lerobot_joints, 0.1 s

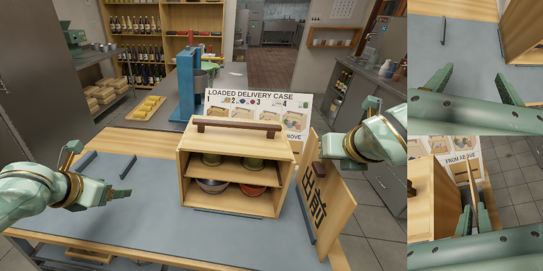R joints 82 50 -67 114 -164 100 28, 589 -236 1062, 69 -3 -72, -1 -100 2, 12. L joints 15 55 -7 133 68 -87 -127, 482 301 974, 69 -16 -70, -23 -97 0, 82. Torso joints 315. Base. Head 9 33. Camera 163 13 1370, 83 12 -55, 15 -99 0
{"right_j1.pos": 82.3, "right_j2.pos": 50.0, "right_j3.pos": -66.8, "right_j4.pos": 114.1, "right_j5.pos": -164.2, "right_j6.pos": 99.8, "right_j7.pos": 28.5, "right_grip.pos": 11, "left_j1.pos": 14.8, "left_j2.pos": 55.1, "left_j3.pos": -7.2, "left_j4.pos": 133.2, "left_j5.pos": 68.3, "left_j6.pos": -87.0, "left_j7.pos": -126.9, "left_grip.pos": 74, "t1.pos": 314.6, "forward.pos": 0.0, "left.pos": 0.0, "turn_left.pos": 0.0, "pan.pos": 8.6, "tilt.pos": 33.2}

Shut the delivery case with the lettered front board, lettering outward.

{"right_j1.pos": 82.3, "right_j2.pos": 50.0, "right_j3.pos": -66.8, "right_j4.pos": 114.1, "right_j5.pos": -164.2, "right_j6.pos": 99.8, "right_j7.pos": 28.5, "right_grip.pos": 0, "left_j1.pos": 14.8, "left_j2.pos": 55.1, "left_j3.pos": -7.2, "left_j4.pos": 133.2, "left_j5.pos": 68.3, "left_j6.pos": -87.0, "left_j7.pos": -126.9, "left_grip.pos": 74, "t1.pos": 314.6, "forward.pos": 0.1, "left.pos": 0.0, "turn_left.pos": 0.0, "pan.pos": 8.5, "tilt.pos": 33.3}
